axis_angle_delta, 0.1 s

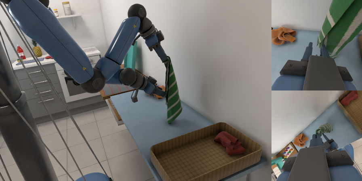R 574 -104 339, 49 0 -87, -43 -87 -24, 3. L 568 -70 150, 78 16 -60, 4 -98 -21, 30. Base. Camera 199 -833 540, 27 88 -40, 94 -34 -11

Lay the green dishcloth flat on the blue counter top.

right position: -0.1 0.1 0.0; gripper: 0.4
left position: 1.2 0.3 -0.9; rotation: -0.95 0.03 -0.32 0.2; gripper: 3.0
base: 0.0 0.0 0.0
